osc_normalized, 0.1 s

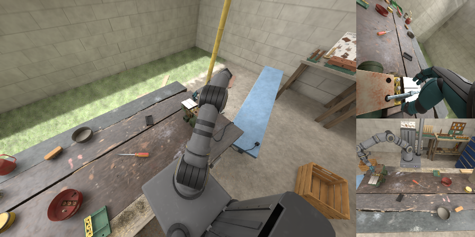R 372 -369 1013, 0 0 -100, 76 65 0, 53, tips 12 6 104, 20 72 106, 5 72 105. Base. Head -38 52. Camera -1 111 1559, 49 -39 -78, -62 -78 0

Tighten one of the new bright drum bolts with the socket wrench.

[0.000, 0.000, 0.000, 0.000, 0.000, 0.000, -0.31, 0.000, 0.000, 0.000, 0.000, 0.000, 0.000, 0.000, 0.000, 0.000, 0.000, 0.000, 0.000, 0.000, 0.000]
